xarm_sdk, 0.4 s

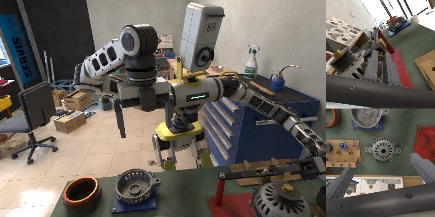R 401 -319 359, 0 0 -100, 0 100 0, 110. L 475 125 122, -22 -98 -2, -64 16 -75, 11. Base. Camera 786 -406 594, -86 30 -42, 34 94 -3
right.set_servo_cartesian([400.7, -319.4, 358.7, 179.9, 0.0, 180.0])
right.set_gripper_position(850)
left.set_servo_cartesian([475.3, 125.4, 122.3, -91.4, -41.2, 168.4])
left.set_gripper_position(84)
base.move(0.0, 0.0, 0.0)

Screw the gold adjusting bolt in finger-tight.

right.set_servo_cartesian([400.6, -319.5, 358.6, 179.9, 0.0, 180.0])
left.set_servo_cartesian([475.6, 125.3, 122.2, -91.8, -44.8, 168.6])
left.set_gripper_position(0)
base.move(-0.2, 0.0, 0.0)
